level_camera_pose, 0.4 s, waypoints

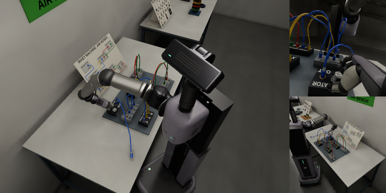R -169 1047 823, 58 74 33, 70 -24 -67, 16, tips 14 19 90, 14 59 92, 5 36 62, -8 34 55. Base. Camera 1118, 3 76 65, 100 -4 0
R458762456558574533570476433016t500500500i500500500m500500500r500500500 B500500500

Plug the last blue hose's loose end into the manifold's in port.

R460759438541580544586483452016m500501499
